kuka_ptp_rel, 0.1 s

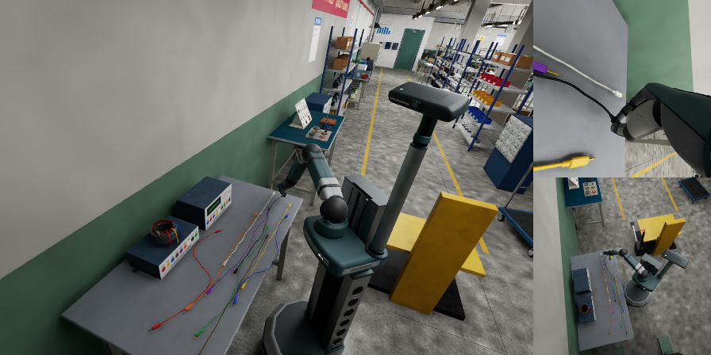R joints 97 64 86 -10 -31, -29 -649 54, -32 -8 -94, 29 -96 -2, 0, tips 16 37 124, 16 59 125, 6 44 65. Torso joints 747. Base. Camera 698 741 1108, -33 -79 -51, -94 34 8

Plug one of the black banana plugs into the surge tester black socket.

PTP_REL {A1 -0.22, A2 -0.44, A3 0.15, A4 0.55, A5 -1.02}
GRIP(0.4)
